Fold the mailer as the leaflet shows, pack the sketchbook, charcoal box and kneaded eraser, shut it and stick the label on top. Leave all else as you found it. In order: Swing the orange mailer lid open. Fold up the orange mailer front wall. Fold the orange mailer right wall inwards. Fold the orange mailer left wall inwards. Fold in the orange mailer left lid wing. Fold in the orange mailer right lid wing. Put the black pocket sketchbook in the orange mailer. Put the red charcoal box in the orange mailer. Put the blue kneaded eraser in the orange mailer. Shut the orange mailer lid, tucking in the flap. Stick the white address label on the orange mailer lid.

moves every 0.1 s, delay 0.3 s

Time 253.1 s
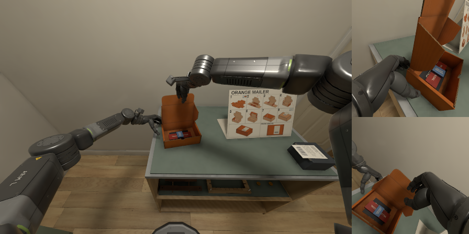C540 R504572380497599516463484591024t515528624i521566626m504567625r488567622l473569609e577522305 L478631381565572474463500407080t515501624i521406625m504406625r488405622l473405607e410577301 E500538

R501521504
R503522502
R502516501e497507503
hold
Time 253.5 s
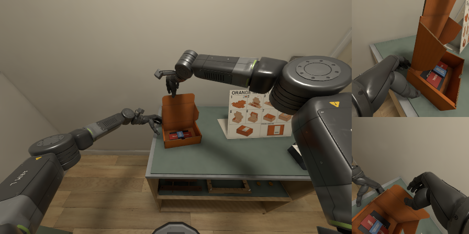C540 R496576388497599516460484590024t515528624i521566626m504567625r488567622l473569609e569528309 L479631381565572474464500407080t515501624i521406625m504406625r488405622l473405607e410577301 E500538

hold
R500498499
hold
hold
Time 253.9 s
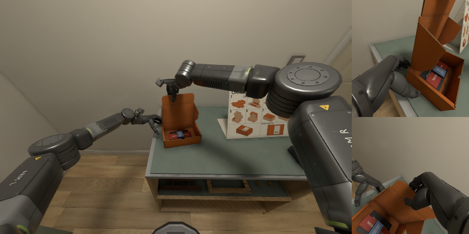C540 R496581389497599516460484590024t515528624i521566626m504567625r488567622l473569609e568529309 L478631381565572474464500407080t515501624i521406625m504406625r488405622l473405607e410577301 E500538

hold
R501499498
R501498497 L502498498
hold
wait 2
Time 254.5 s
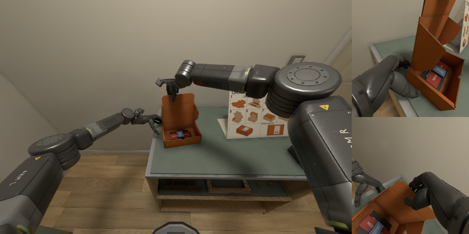C540 R495581389497599516460484590024t515528624i521566626m504567625r488567622l473569609e568529309 L478631381565572474464500407080t515501624i521406625m504406625r488405622l473405607e410577301 E500538

Rt500504500i500494500m500496500r500495500l500496500 L501499497
R501499498t500505500i500493500m500495500r500494500l500495500 L502499496
Ri500492499m500494500r500494500l500495500 L503500495
R501499498501500500500t500504500i500492499m500494500r500494500l500495500 L503500495
Rt500504500i500493500m500494500r500494500l500495500
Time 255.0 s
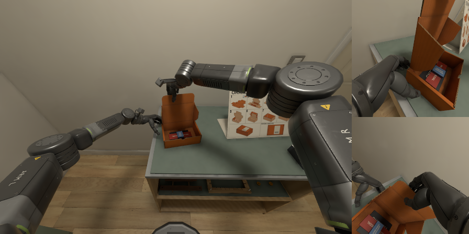C540 R496581389497599516460484590022t515528624i521565626m504566626r488566622l473568609e569529309 L479631380565572474464500407080t515501624i521406625m504406625r488405622l473405607e410577301 E500538

Rt500504500i500495500m500494500r500494499l500495500
Rt500504500i500495500m500494500r500494499l500494500
Rt500505500i500498500m500494500r500495500l500494500
Rt500503499i500496499m500499499r500494500l500492500
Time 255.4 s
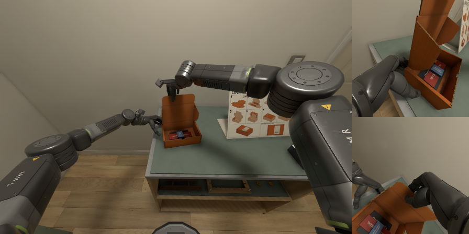C540 R495581389497598517460483590006t515535624i521554626m504557626r488557622l472560609e569529309 L480631379565572475464500407080t515501624i521406625m504406625r488405622l473405607e409577300 E500538

Rt500509496i500492496m500499498
Rt501516494i499490496m501499498
R502499499501500500500t501518493i499492496
R503499496507500501500
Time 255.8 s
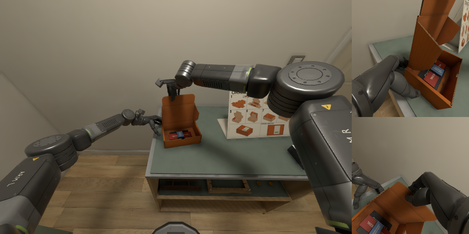C540 R495581389497598517460483590001t516536625i521553626m504551625r488551622l472553610e569529309 L479631379565572474464500407080t515501624i521406625m504406625r488405622l473405607e409577300 E500538

R503500492514500502500
R503501489517499503500t501517494
R503502489517499504500
R503504490517500504500
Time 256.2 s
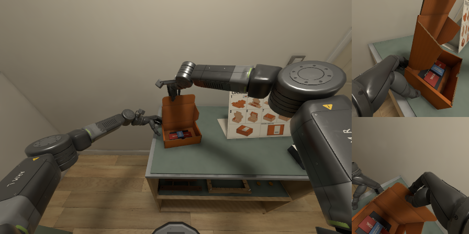C540 R496581388496598521460479589000t516536624i521550626m505551624r488548621l472550609e570528309 L480631379565572474464500407080t515501624i521406625m504406625r488405622l473405607e409577300 E500538

R503505490517500503500e517520501
R503507490517499503500e515524502
R503508490518499503500e513528502 Le501499500
R503511490518500503500e512532502
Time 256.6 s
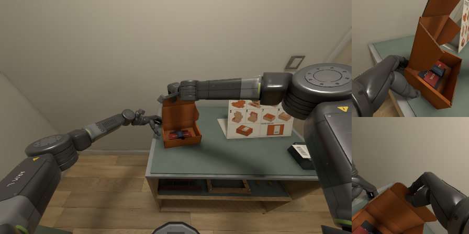C540 R496582385491588547462453580000t516536624i521551626m505550624r488548621l472550609e580532308 L479631379565572475464500407080t515501624i521406625m504406625r488405622l473405607e409577301 E500538

R503513491517500504500e509534502
R503516492517500503500e505535502
R503519492517500503500e501536502
R502520493517500503500
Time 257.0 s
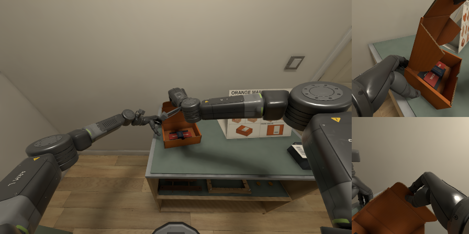C539 R497584382487572568465433565000t516537624i521551626m505550624r488548621l472550609e585544309 L479631380565572475464500407080t515501624i521406625m504406625r488405622l473405607e409577301 E500538

R502520493516500502500
R501515496510500501500
R501509499
hold
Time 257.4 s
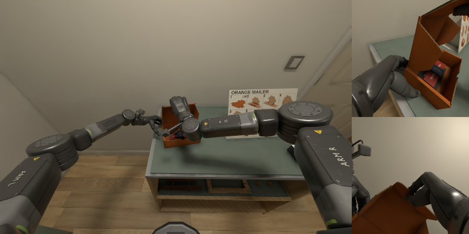C540 R497588379483552584469416545000t516538624i521552626m505551624r488548621l472550609e585557309 L479631380565572475464500407080t515501624i521406625m504406625r488405622l473405607e409577301 E500538

hold
hold
R502507497499502503500t500511496i500492497
R503509493499504506500t500504499i500497499
R503512493500504506500t500499500i500501500m500501500r500501500l500501500
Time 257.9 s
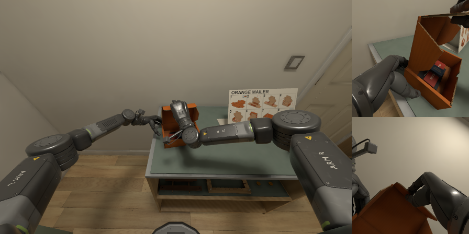C540 R498589378482546587470413539000t516538624i521552626m505551624r488548621l472550609e585559309 L479631380565572475464500407080t515501624i521406625m504406625r488405622l473405607e409577301 E500538

R502513496500504505500t500499500i499502501m500502500r500502500l500502500
R501514498500503504500t500499500i499502501m500502500r500502500l500503500e492510501
R501514498500503504500t500499500i500503501m500502500r500502500l500503500e493511500
R501514497501503504500t500495499i500505499m500504499r500508501l499507500e494514499
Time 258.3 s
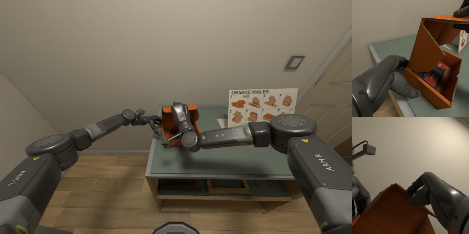C540 R498591375482544588478411540001t516536624i521553626m505551624r488548622l472550609e585564309 L479631380565572475464500407080t515501624i521406625m504406625r488405622l473405607e409577301 E500538

R501516497500503504500t500488499i500509497m500510499r499517499l500517500
R500516499500503504500t499482499i500518496m500512499r500520499l500518500
R499517500500503504500t499484500i500522494m500517499r501516498l500515500
R499516504501502503500t500493501i500519496m500516499r501510500l501511500
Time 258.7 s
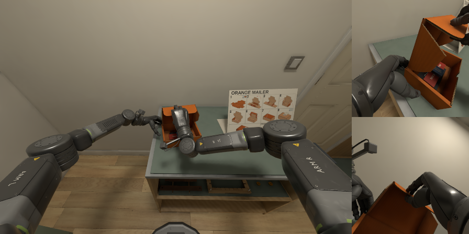C540 R498596374482541590486409539011t516533624i521559628m505558625r487554623l472554609e583569308 L479631380565572475464500407080t515501624i521406625m504406625r488405622l473405607e409577301 E500538

R499515508t500500501i500505501m500509499l500507500
R499513510500500500500i500495504
R498512512t500501500i501492503m499500500
R498511513i501493501m500495501r500496500e490503502
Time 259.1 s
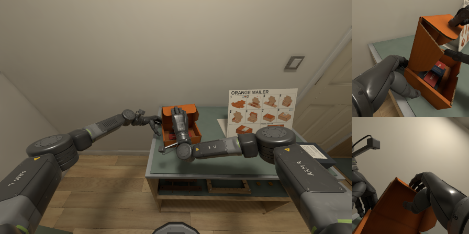C540 R498602375482537591493407537053t515516624i520584621m504583624r487579621l472576610e579576308 L479631380565572475464500407080t515501624i521406625m504406625r488405622l473405607e409577301 E500538

R498510513i501492500m500493501r500496500e488502503
R498510514i500492500m500493501r500496499
R499509511i500492500m500492501r500499500
R502500499498501499500m500493500
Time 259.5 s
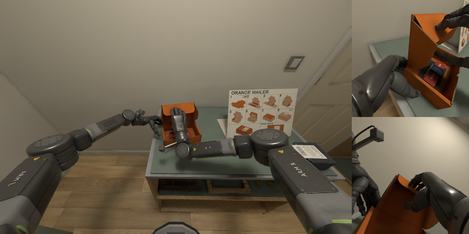C540 R497606379482537591493407536050t515517624i521582625m504584624r487579622l472578610e576577308 L479631380565572475464500407080t515501624i521405625m504406625r488405622l473405607e409577301 E500538

R505492487496501499500m500494500r500501500
R506486482493501498500 Li500503501
R505483483490501498500i499500500m500497500e515482501
R504480486488501498500i499503500e513478502 Li500502500
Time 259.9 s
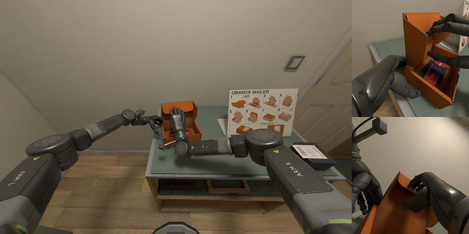C540 R497607381482538591493408537043t515517624i521573626m504576626r487576622l472578610e576577308 L480631379565572475464500407081t515501624i521404625m504406625r488405622l473405607e409577300 E500538

R504479488486500497500i500504500e514476501
R503480492485500497500m500500499e511475501
R501479496484500497500m500501499
R500480497484500497500
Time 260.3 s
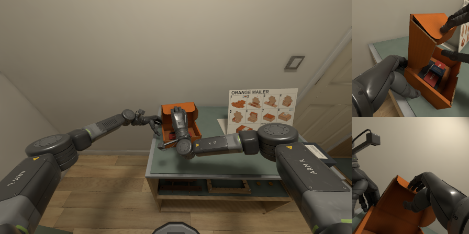C540 R498601375484550585491413549041t515517624i521573625m504574626r487577621l472578610e581571308 L479631379565572475464500407080t515501624i521406626m504406625r488405622l473405607e409577301 E500538

R500480499485500497500m500502500
R499481504484500497500m500502501
R497481510482500496500e492469503
R495481512482500496500e489469503
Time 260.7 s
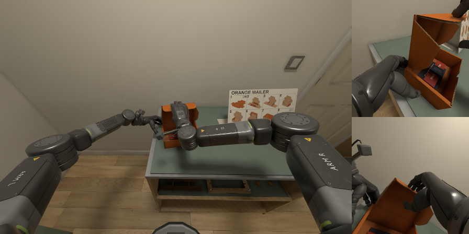C540 R499594372486569571487427568043t515517624i521576625m504574625r487577621l472578610e585560309 L479631379565572474464500407080t515501624i521407625m504406625r488405622l473405607e409577301 E500538

R494482513482500497500e485473503 Li500500501
R495484514481500497500e482476503
R495484514482500497500e479478503
R494486516482500497500e474484504 Li500500499
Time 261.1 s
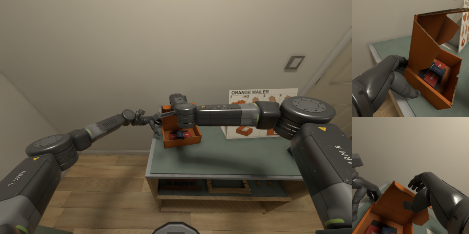C540 R497586376491587549483451585044t515517624i521576625m504576626r487577621l472578610e581545310 L479631379565572474464500407080t515501624i521407625m504406625r488405622l473405607e409577301 E500538

R494490517482500497500
R495497518482500497500
R496503517483500497500
R498503510490500498500
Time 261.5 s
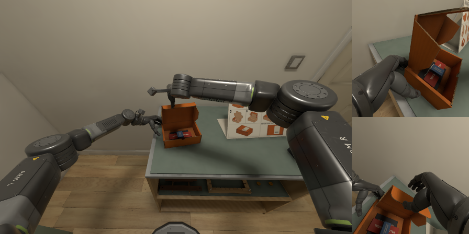C540 R494580382496597523482477596044t515517624i521576625m504576626r487577621l472578610e570538311 L479631379565572475464500407080t515501624i521406626m504406625r488405622l473405607e409577301 E500538

hold
hold
hold
R502499499500500500500
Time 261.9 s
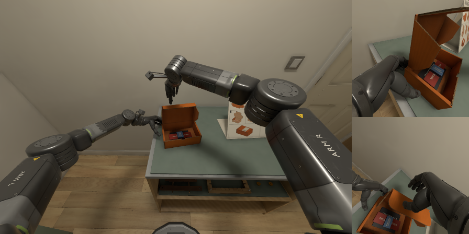C540 R493581387499600503481497598044t515517624i521576625m504576626r487577621l472578610e561539312 L480632379565572474464500407080t515501624i521406625m504406625r488405622l473405607e409577300 E500538

hold
R501503497499500500500 L501499499
R502509495498500500500
R504514493497500499500 L502499499
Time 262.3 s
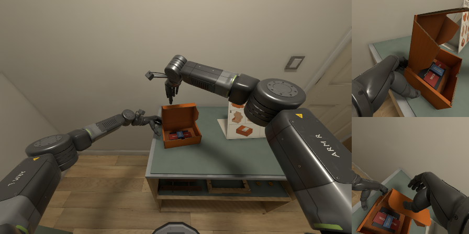C540 R493581387499600503481497598044t515517624i521576625m504576626r487577621l472578610e561539312 L479631379565572475464500407080t515501624i521406625m504406625r488405622l473405607e409577301 E500538

R504515492496500499500
R503515491496500499500
R502515491497500500500
R502515490e506504500
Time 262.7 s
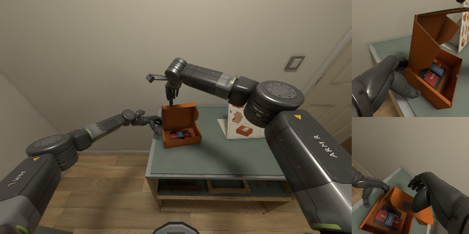C540 R493585386500600500481500598044t515517624i521576625m504576626r487577621l472578610e561540313 L480631379565572474464500407080t515501624i521406625m504406625r488405622l473405607e409577301 E500538

R503513487502500500500
R504512485505500501500 L501498499
R504512485507500501500
R504512485506500501500
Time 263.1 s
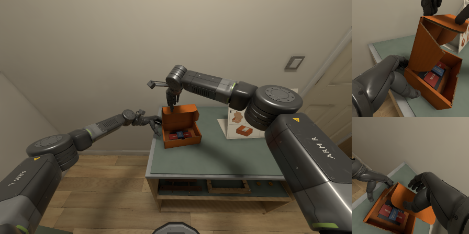C540 R494592382500600496481504598044t515517624i521576625m504576626r487577621l472578610e563543313 L480632379565572474464500407080t515501624i521406625m504406625r488405622l473405607e409577301 E500538

R503512485504500501500
R503513486503500501500
R503513486
R503514486504500501500
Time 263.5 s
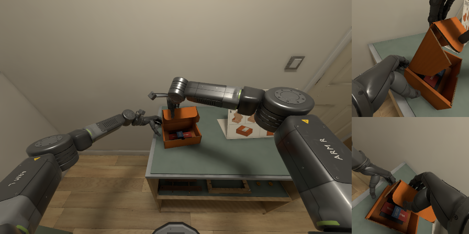C540 R495598376499600505481495598044t515517624i521577625m504576626r487577621l472578610e572545312 L480631380565572474464500407080t515501624i521406625m504406625r488405622l473405607e409577301 E500538

R504514486507500501500m500499499
R504515485511500502500e511508498
R505519482513501502500i499496500 L501499499
R505521482514500502500t501505500i499496500m500497500r500499500l500497500
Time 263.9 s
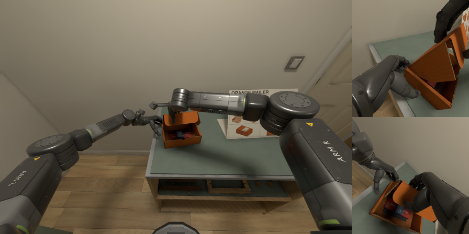C540 R496603371498599510481490598046t515517624i521577626m504577626r487577621l472578610e575547312 L480631380565572474464500407080t515501624i521406625m504406625r488405622l473405607e409577301 E500538

R504516486516500503500t501510499r500499500
R503517488516500503500
R503518490515500503500t500507499i500497499
R502518492510501502500t500504499r500499500e501521498
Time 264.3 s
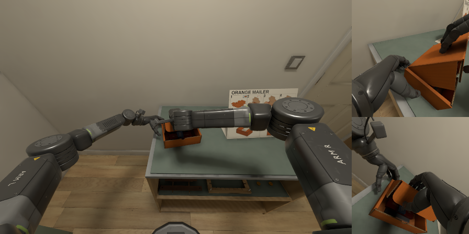C540 R497609365494594532482467593047t515517625i521578626m504578625r487577621l472577610e581554310 L480631380565572474464500407080t515501624i521406625m504406625r488405622l473405607e409577301 E500538

R502519494503501501500e499513499
R501514497499500500500e498506500
Rt499501500i500499500
R501502501t499500500m501500500
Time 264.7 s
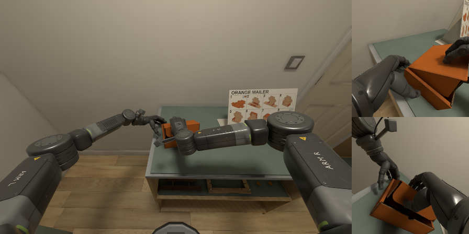C540 R498615362491587548484451585042t515521624i521578625m504578625r488577621l472576610e582562310 L480631380565572475464500407080t515501624i521406625m504406625r488405622l473405607e409577301 E500538

Rt499499500i500501500
hold
Rt500501500m499499500
Rt500505500i500498501
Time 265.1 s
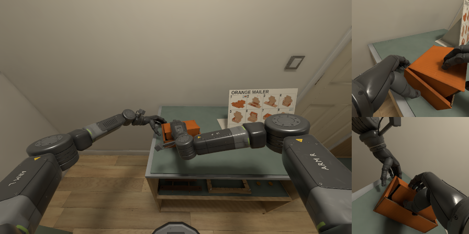C540 R498619361490587548483451586043t515520624i521577625m504578625r488576621l472576610e582563309 L480631380565572474464500407080t515501624i521406625m504406625r488405622l473405607e409577301 E500538

hold
R502501496499501499500t500502500i500499500m500499500
R503502490497501499500t500499500i500501499m501500500
R503503487495500499500t500497500i500501499m501501500r500501500l500501500
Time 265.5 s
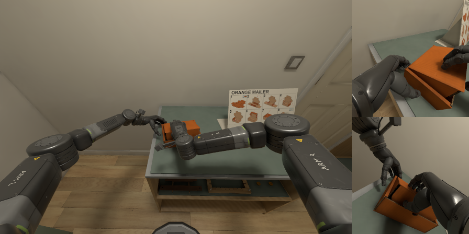C540 R498619361490587548483451586044t515519624i521578625m504578625r488576621l472576610e582563309 L480631380565572474464500407080t515501624i521406625m504406625r488405622l473405607e409577301 E500538

R503503486494500499500t500496500i500502500m501501500r500503500l500503500
R502505488490500498500t500496500i500502500m500501500r500503500l500504500
R502507491486500497500i500502500r500503500e497490502
R502509493486500497500m500499499 L499498501
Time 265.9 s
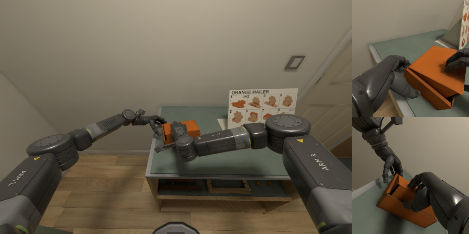C540 R499620356492590543483456588048t515518624i521580625m505581626r487577621l472576610e583564309 L480631379565572474464500407080t515501624i521406625m504406625r488405622l473405607e409577301 E500538

R501511494488500498500i500500499 L496497502
R501508496493500499500i500498500 L488489501
R500502498m500497500 L479480499
R500488499 L473472493
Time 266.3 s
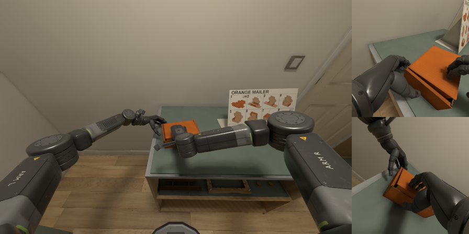C540 R500623353495596528482471594053t515515624i521582625m505584625r487580621l472579610e583561309 L480631380565572474464500407080t515501624i521406625m504406625r488405622l473405607e409577301 E500538

R500474499 L471468487e471480487
R501476499t500498500r500501500l500504500 L479476489e480484490
Ri500501500 Le493494496
Rt500498500r500501500
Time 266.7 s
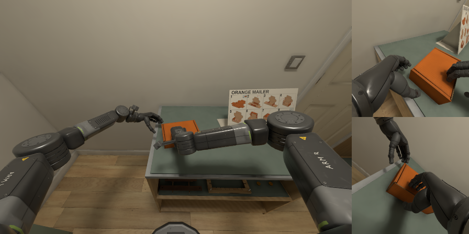C540 R500623351496597522482477596051t515515624i521580625m505581625r487580621l472579610e583558309 L470622378565572475464500407080t515501624i521406625m504406625r488405622l473405607e399571296 E500538

L502500500
R501498500
hold
R500498498m499500500
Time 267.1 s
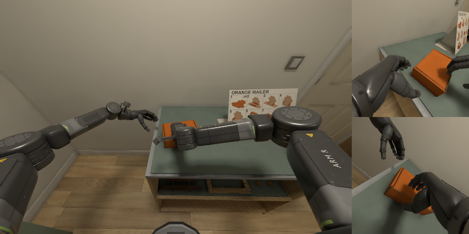C540 R500618352496597522482477596053t514513624i521581625m505581625r487581621l472583610e583557310 L466618377565572475464500407080t515501624i521406625m504406625r488405622l473405607e398569296 E500538

L500498499
hold
hold
hold
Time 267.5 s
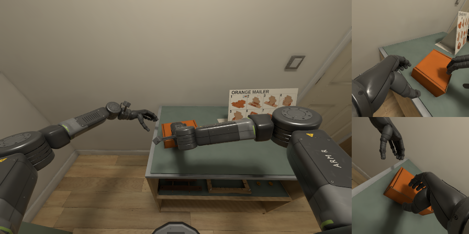C540 R500618352496597522482477596053t514513624i521581625m504581625r487581621l472583610e583557310 L466618377565572474464500407080t515501624i521406625m504406625r488405622l473405607e397569296 E500538

hold
Rt501498500i500503501m500498499
Rt500491501i498510502m501484492r500489497l501496500
Rt500483500i496518500m501469475r501469483l504477495
Rt500479499i495519498m502468460r502463463l507458476
Rt500484498i496513497m503481461r502473453l505464459
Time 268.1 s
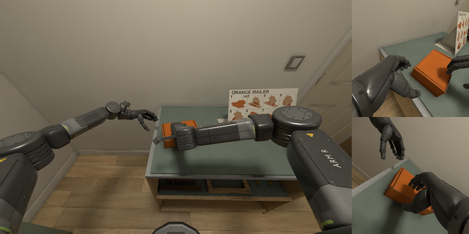C540 R500618352496597522482477596055t515512624i521583626m504579624r487581621l472583610e583557310 L466618377565572474464500407080t515501624i521406625m504406625r488405622l473405607e397569296 E500538

Rm502494479r502490465l502482460
Rm500499491l500498475
Rm500500496
R502499499t501501500i500498500r500500498
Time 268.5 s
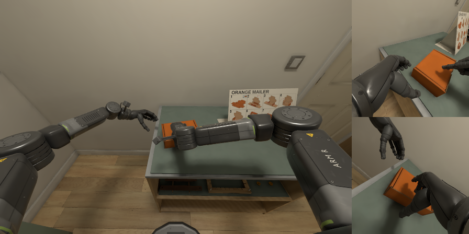C540 R500618352496597522482477596070t515489623i515603625m506544578r490540572l478538570e583557310 L466618377565572474464500407080t515501624i521406625m504406625r488405622l473405607e397569296 E500538

R518499496502505498500t500507501i500493500m500500499l501500499
R538500492506510497500t500512501i500490500e518499493
R550501490508513496500t500515501i500492499e524500490
R552502489508514495500t500513500i500490499e525504489
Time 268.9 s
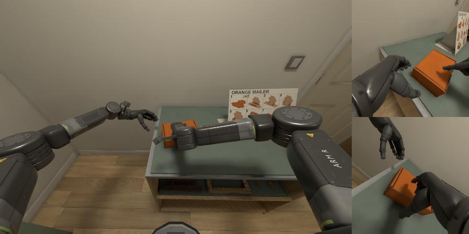C540 R501618351496597523483477596067t515489623i515599626m506544574r490540566l478539560e584557309 L466618377565572474464500407080t515501624i521406625m504406625r488405622l473405607e397569296 E500538

R552503489508514495500t500512500i500488500e523504489
R550502490508514495500t500512500i500487500e523505488
R551501491507514495500t500512500i500487500e522504487
R551502490507514495500t500510500i500488500e521505486
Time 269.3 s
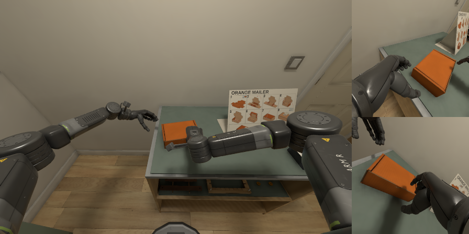C540 R522619348508594533499467594044t515506624i515586625m506544574r490540566l479539560e593558306 L466618377565572475464500407080t515501624i521406625m504406625r488405622l473405607e397569296 E500538

R551502490508514495500t500509500i500495500e520505486
R550502490508514495500t500509500i500496500e519503486
R552503490508514495500t501500500i500496500e521505483
R551502491508514495500t500499500i500499500e519505483
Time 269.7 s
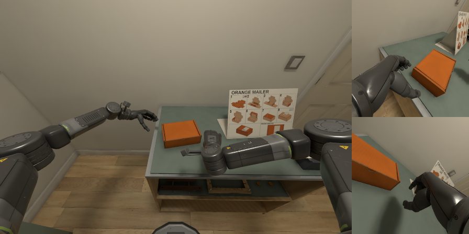C540 R544620344522589541516456588022t515520624i515570625m506544574r490540566l479539560e603560300 L466618377565572474464500407080t515501624i521406625m504406625r488405622l473405607e397569296 E500538

R551503491508514495500t500501500i500499500e518505483
R549502491507514495500t501509498i501494498m500500499r500501499l500500499e517504483
R550502491507514495500t500504500i500498500m499500500r500501500l500500499e517505481
R550502491508514495500t500504499i500496499m499500500e518510477
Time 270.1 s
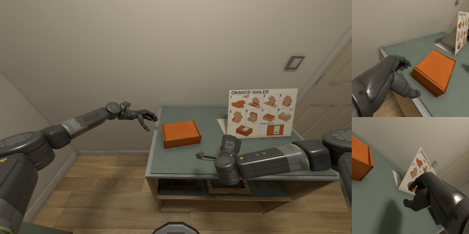C540 R567621341537582545530444577018t515523625i515568625m506544574r490540566l479539560e612561293 L466618377565572474464500407080t515501624i521406625m504406625r488405622l473405607e397569296 E500538

R551502491508514495500t499498501i499503501m500500501l500500501e518512475
R551502491508514495500t500502500i500498500l500500501e517512474
R550502491508514495500t500498501i500502501e515509476
R550502491508514495500t500499500i500501500e511506480
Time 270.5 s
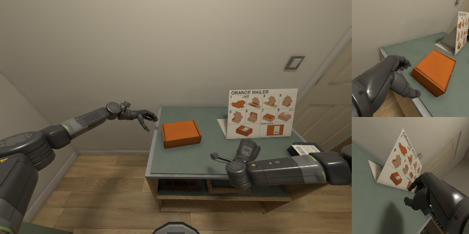C540 R590622337551573544540434563010t515529624i516564625m506544574r490541566l479539559e620564284 L466618377565572475464500407080t515501624i521406625m504406625r488405622l473405607e397569296 E500538

R549502492508513495500e509502484
R550502491508514495500e507501487
R551502491508514495500e506500489
R550502492508514495500
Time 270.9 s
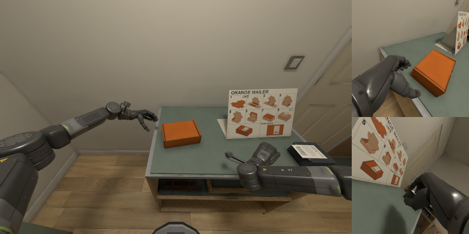C540 R615623334567563540547423543013t515528624i516566625m506544575r490541566l479539560e627568272 L466618377565572475464500407080t515501624i521406625m504406625r488405622l473405607e397569296 E500538

R550502492508514495500
R548501492507513496500
R532500494505509497500
R512499497
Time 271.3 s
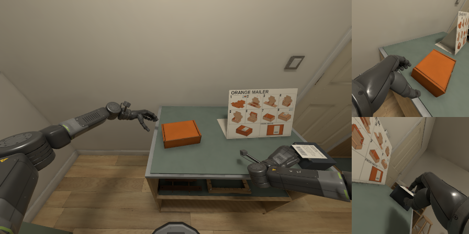C540 R638624330579553531548415523013t515527624i516566625m506544575r490541566l479539560e629569267 L466618377565572474464500407080t515501624i521406625m504406625r488405622l473405607e397569296 E500538

hold
hold
hold
hold
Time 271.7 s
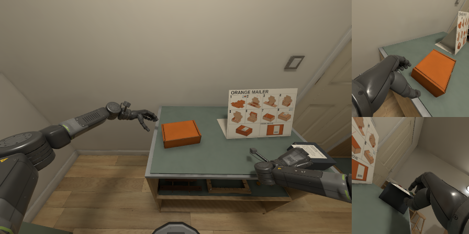C540 R647625328582550527547413515013t515527624i516566625m506544575r490541566l479539560e630570266 L465618377565572474464500407080t515501624i521406625m504406625r488405622l473405607e397569296 E500538

hold
R498499500
hold
R499499499
hold
